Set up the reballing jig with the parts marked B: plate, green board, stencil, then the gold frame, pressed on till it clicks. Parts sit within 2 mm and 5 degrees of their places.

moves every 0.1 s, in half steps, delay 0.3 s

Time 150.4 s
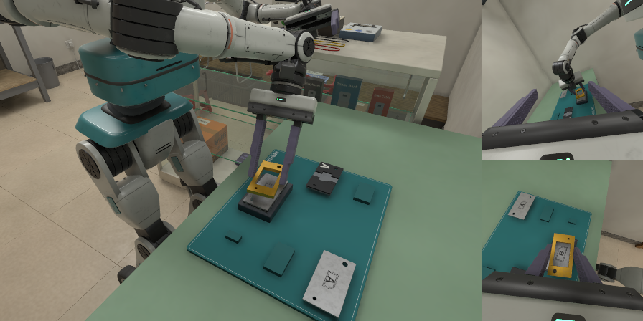C536 R515602364476584452410500544055e473525356 L542551439476507403409534525128e502557554

R500504500500500500500
hold
hold
hold
hold
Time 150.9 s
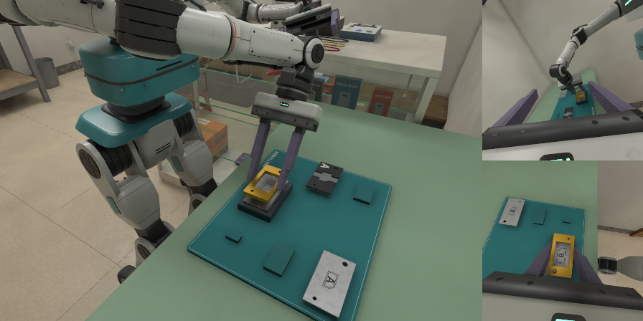C536 R515603364472584453414500551055e473525356 L542551439476507403409534525128e502556554

R500502500
R500504500
R500508500
R500510500
R500510500
R500510500
R500510500
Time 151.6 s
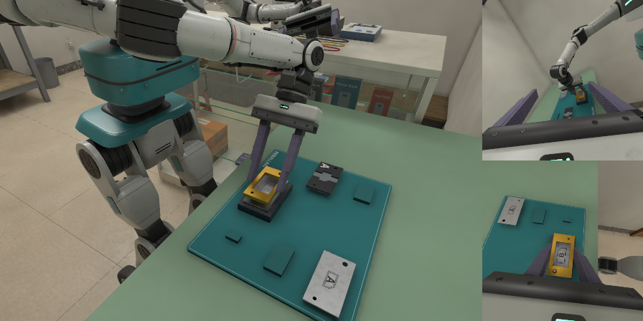C536 R515605364472584453414500551055e473526357 L542551439476507403409534525128e502556554

R500508500
R500506500
R500504500
hold
hold
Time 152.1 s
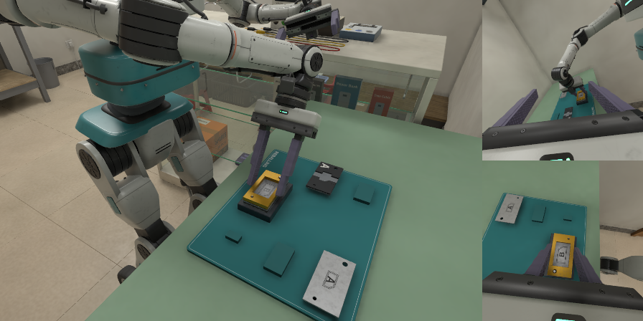C536 R515607364473584453414500551055e473528357 L542551439476507403409534525128e502556554

R499508502
R499514502
R499520502
R499524502
R497528501
R497532501
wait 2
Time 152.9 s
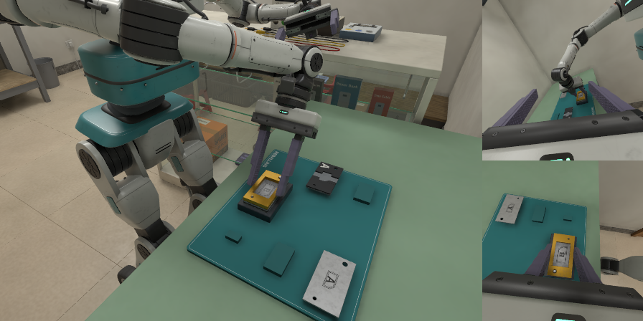C536 R515608364472583452414501551055e474528358 L541551439476507403409535525128e502556554

hold
R499524502
R499516502
R499508502
R499500502
R499496502
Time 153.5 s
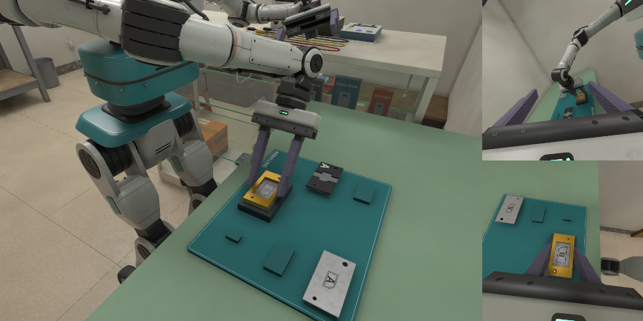C536 R515608364472583452414501551055e474528358 L542551439476507403409535525128e502556554

R499494502
hold
hold
hold
R500498500500500500500
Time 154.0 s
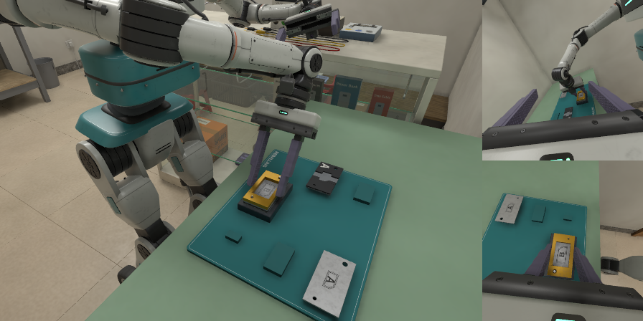C536 R515608364473584453414501551055e473528357 L542551439476507403409534525128e502556554

hold
hold
hold
R500500500
hold
hold
hold
R500500500500500500514
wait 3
R500498500
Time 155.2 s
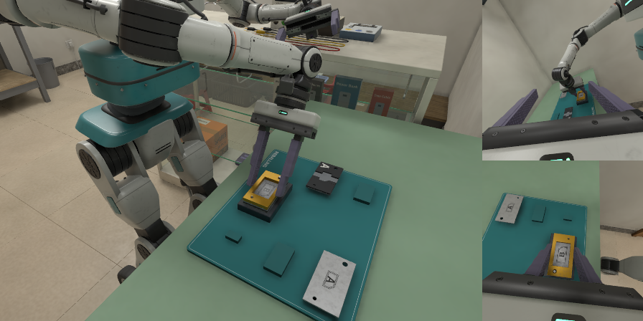C536 R515608364473584453414501550061e473528357 L542551439476507403409534525128e502556554

R499488502
R499474502502500501500
R501456503e499468494
R504442505e504446501
R507428512e507424515
